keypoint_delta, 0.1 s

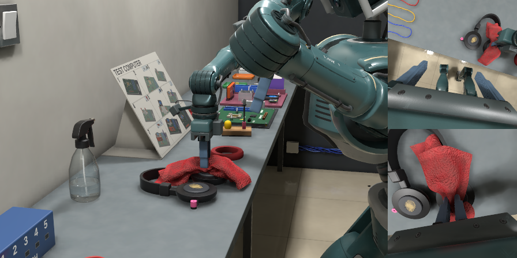R 25 455 1374, 1 100 0, 24 0 97, 11. L 132 241 1135, -30 95 5, 17 0 98, 110. Base. Camera 510, 0 26 97, 100 1 0

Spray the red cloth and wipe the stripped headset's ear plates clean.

R512503489501500505499500495 L500500500 B500500500
